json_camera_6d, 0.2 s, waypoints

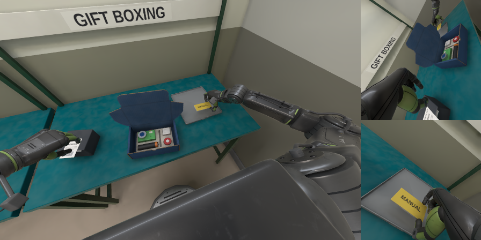R 164 -84 706, -10 53 84, -39 -80 46, 24, tips 16 20 107, 16 74 107, 6 45 63, -10 42 56, -22 42 51. L -391 95 436, -15 24 96, -55 78 -28, 13, tips 15 -27 124, 15 -66 126, 6 -44 74, -10 -40 66, -21 -39 60. Base. Head -20 53. Camera 585, 0 -59 -80
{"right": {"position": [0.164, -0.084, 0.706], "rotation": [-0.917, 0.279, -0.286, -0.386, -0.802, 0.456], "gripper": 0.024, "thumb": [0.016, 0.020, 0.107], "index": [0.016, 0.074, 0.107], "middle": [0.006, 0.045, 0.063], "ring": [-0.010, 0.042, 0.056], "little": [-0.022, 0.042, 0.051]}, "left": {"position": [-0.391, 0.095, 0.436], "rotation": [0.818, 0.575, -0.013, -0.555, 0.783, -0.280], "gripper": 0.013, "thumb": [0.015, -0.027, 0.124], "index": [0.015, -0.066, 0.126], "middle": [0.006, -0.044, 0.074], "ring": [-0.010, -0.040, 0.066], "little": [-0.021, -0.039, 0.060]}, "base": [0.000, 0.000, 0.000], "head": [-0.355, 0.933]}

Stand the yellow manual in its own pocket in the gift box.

{"right": {"position": [0.141, -0.065, 0.685], "rotation": [-0.844, 0.369, -0.389, -0.509, -0.779, 0.366], "gripper": 0.009, "thumb": [0.017, 0.027, 0.105], "index": [0.017, 0.067, 0.105], "middle": [0.006, 0.045, 0.063], "ring": [-0.011, 0.042, 0.056], "little": [-0.022, 0.042, 0.051]}, "left": {"position": [-0.385, 0.094, 0.437], "rotation": [0.813, 0.582, -0.025, -0.566, 0.779, -0.268], "gripper": 0.013, "thumb": [0.015, -0.027, 0.125], "index": [0.015, -0.067, 0.126], "middle": [0.006, -0.044, 0.075], "ring": [-0.010, -0.040, 0.067], "little": [-0.021, -0.039, 0.060]}, "base": [0.000, 0.000, 0.000], "head": [-0.354, 0.932]}
